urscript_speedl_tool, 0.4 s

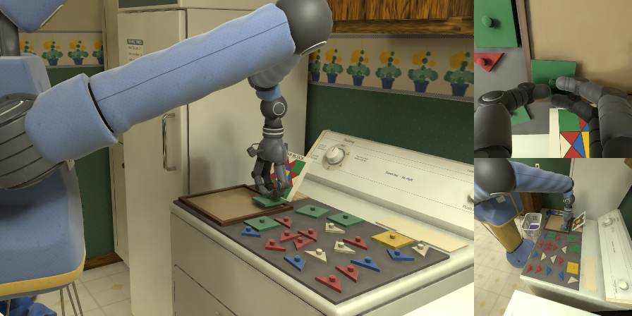R 106 473 1386, 0 100 1, -49 -1 87, 3, tips 0 -15 159, 15 14 161, -15 8 159. Base. Camera 523, 0 25 97, 100 -1 0

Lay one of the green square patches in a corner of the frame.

speedl(in_tool([0.000, 0.002, 0.015, 0.00, 0.00, -0.10]), a=5)
rq_move(255)
set_thumb([0.000, 0.000, 0.000])
set_index([0.000, 0.000, 0.000])
set_middle([0.000, 0.000, 0.000])
set_base([0.000, 0.000, 0.000])
